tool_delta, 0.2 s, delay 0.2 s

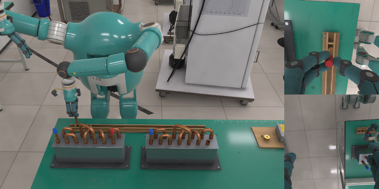R -546 546 993, 0 100 0, 100 0 -3, 126, tips 0 -75 146, 12 74 147, -12 74 147. L -325 846 964, 0 100 -1, 3 1 100, 4, tips 0 10 144, 12 -11 146, -12 -10 146. Base. Camera 1748, -1 61 79, 100 1 0

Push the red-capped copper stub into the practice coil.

R500500500 L443481422500500500496t500492496i500506498m500506498 B500500500
